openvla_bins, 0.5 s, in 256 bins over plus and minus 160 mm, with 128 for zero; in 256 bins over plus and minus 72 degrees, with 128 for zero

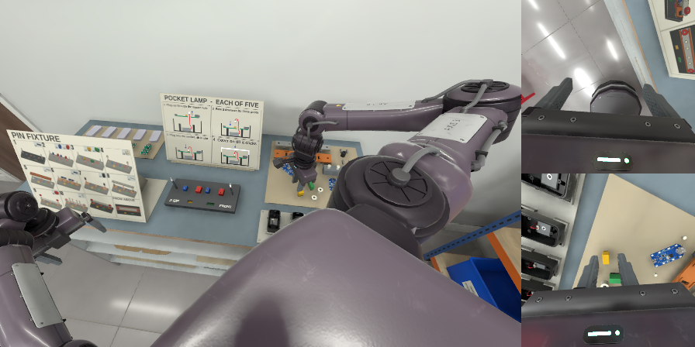R 134 40 727, 0 62 79, -35 -74 58, 30. L -516 202 570, 0 62 79, 65 -60 47, 110. Base. Head -49 52. Camera 680, 0 -62 -79

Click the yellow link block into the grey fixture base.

141 140 144 128 130 130 69 128 128 128 128 128 128 255 128 128 128 128 128
